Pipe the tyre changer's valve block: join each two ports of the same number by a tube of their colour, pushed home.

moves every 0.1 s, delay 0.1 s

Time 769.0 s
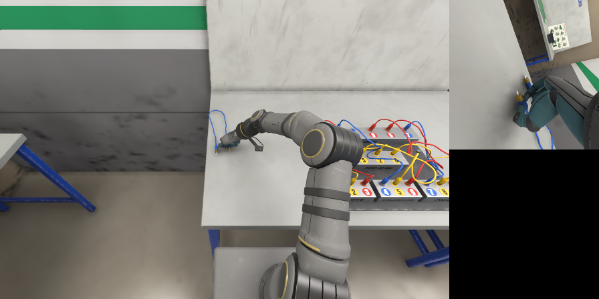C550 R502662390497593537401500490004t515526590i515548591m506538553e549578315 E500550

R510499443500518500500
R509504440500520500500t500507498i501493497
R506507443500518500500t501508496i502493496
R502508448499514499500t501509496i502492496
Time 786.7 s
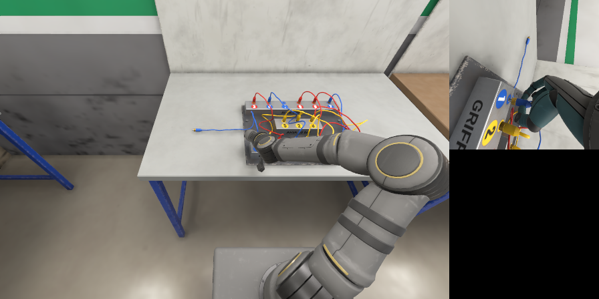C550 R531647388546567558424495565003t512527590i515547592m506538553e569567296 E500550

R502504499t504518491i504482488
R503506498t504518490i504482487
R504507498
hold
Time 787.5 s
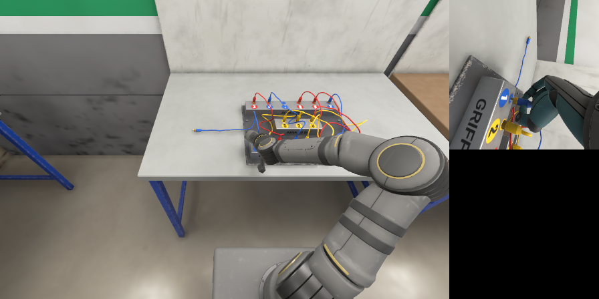C550 R531648388545567559424495565001t512529589i515548592m506538553e570568296 E500550

R503507499t506524485i506475479
R503509500t507526483i507474477e506507503
R504510500t507526482i507473476
R504511500
R504511499
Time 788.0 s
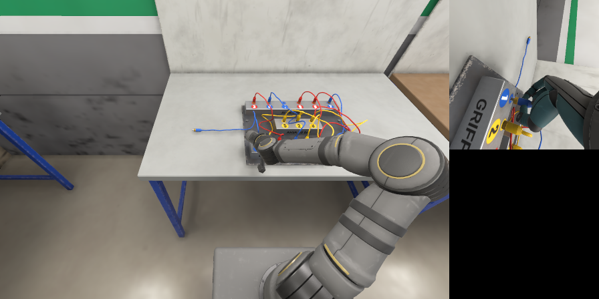C550 R531648388545567559424495565001t511530589i515549592m506538553e571568297 E500550

hold
hold
hold
hold
R503509499
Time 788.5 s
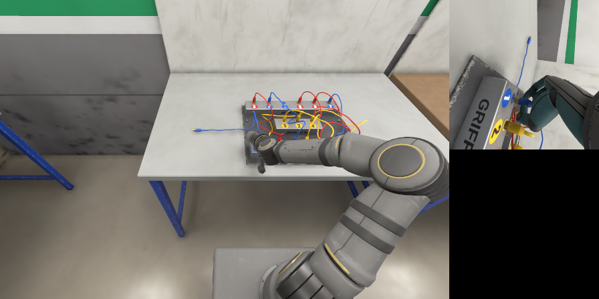C550 R531649388545567559424495565000t511531588i515549592m506538553e571569297 E500550

R503510499
R503511499
hold
hold
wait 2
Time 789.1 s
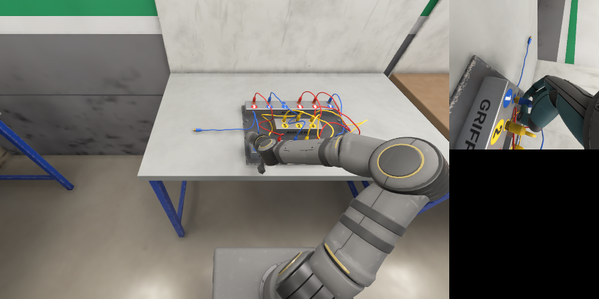C550 R531650388545567558424495565000t511531588i515550592m506538552e572570297 E500550

hold
hold
R502507499
R502508498
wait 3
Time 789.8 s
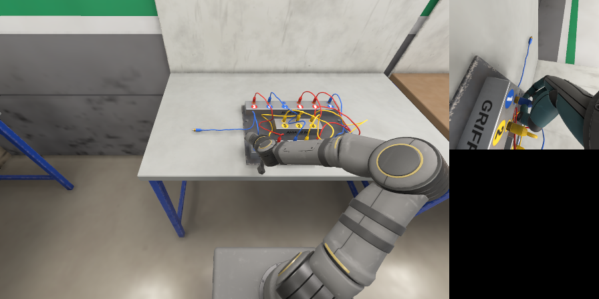C550 R531650388545567559424495565000t510531588i515550592m506538552e572570298 E500550

R501504500499500500500
R500500501500500500500t506519488i505476483
R500499501t502507497i502490496
Rt500499500i500500501
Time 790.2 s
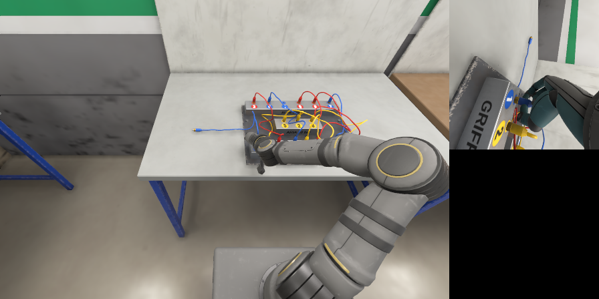C550 R531650388545567558424495565000t511531589i515549593m506538552e571570297 E500550

Ri500501500
Rt500499499i500502499
Rt500498500i500502499
Rt500494501i499505499m500500501
Rt501487502i498511498m500500502
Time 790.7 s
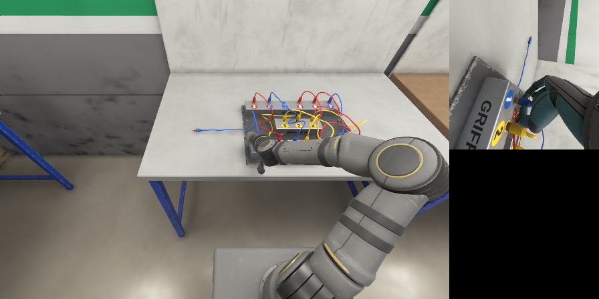C550 R531650388545567559424495565005t510528589i515552593m506538553e571569297 E500550

Rt502490502i498509499m500499507
Rt503494501i499505500
R501500500i500501500m499499510
R500499499m499500509
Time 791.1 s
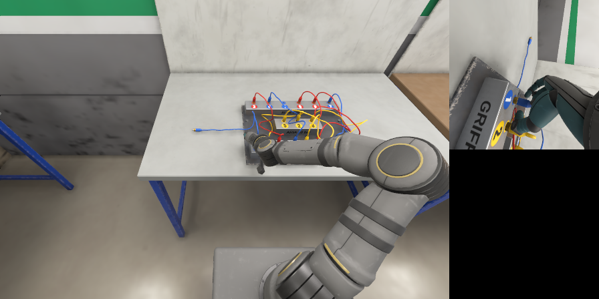C550 R531649388545567559424495565019t513517591i514561592m506536558e571569297 E500550

R498496497t501501500m499501510
R493488492
R489477487e487479483
R485461482m500500501e477467470
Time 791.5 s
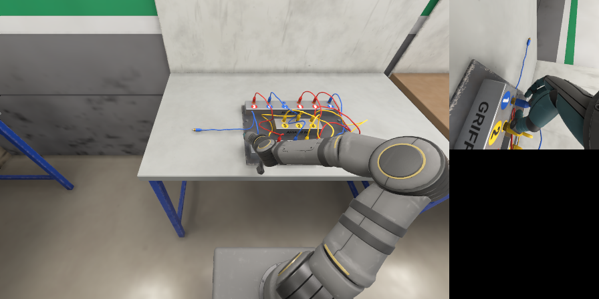C550 R530647386545567559424495565018t514518591i514561592m505537567e570568296 E500550

R484447480i500499500m500500499e465458457
R485438482m500500498e450454446
R488435486m500500498e437457440
R492443490m500500498e436468445
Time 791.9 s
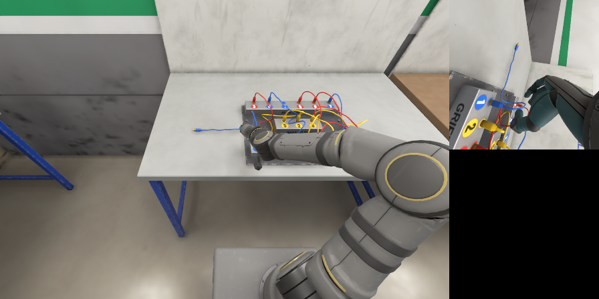C550 R525631381545567559424495565018t514518591i514561592m505537566e561556285 E500550

R494454494m500500498e451481458
R496468496
R498481499m500500498
hold
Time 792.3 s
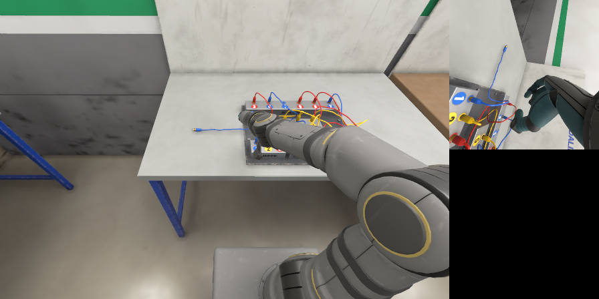C550 R523617378546567559424495565018t514519591i514561592m505537564e545548270 E500550

R500496500
hold
hold
hold
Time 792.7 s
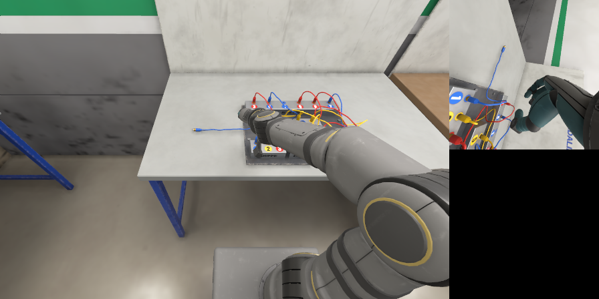C550 R523615378545567559424495565018t514519591i514560592m505537563e544548268 E500550

B501502500
B505509500
B511520500
B518532500
B524542500
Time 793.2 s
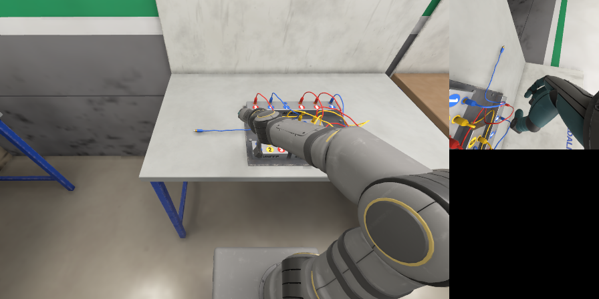C550 R523615378545567559424495565018t514519591i514560592m505537563e542548270 E500550

B529550500
B532556500
B533559499
B533559499
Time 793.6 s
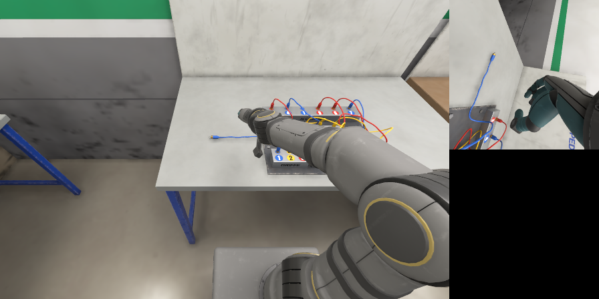C550 R523615378545567559424495565018t514519591i514560592m505537563e544548269 E500550

B532556500
B529552500
B525545500
B520536500
